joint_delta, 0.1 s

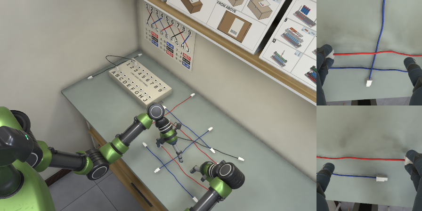R joints 1 28 88 51 -109 109, 614 -134 52, 0 13 -99, 1 -99 -13, 122, tips 0 -70 145, 12 69 146, -12 69 146. L joints -4 27 89 49 -103 114, 614 80 49, 0 -14 -99, 3 -99 14, 122, tips 0 70 146, 12 -69 146, -12 -69 146. Torso joints 519. Base. Camera 98 -423 1218, 43 49 -76, 75 -66 0

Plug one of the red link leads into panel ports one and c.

R496508512504490519501t500500500i500501500m500500500 L497508512503489518500t500501500i500500500m500500500 B500500500
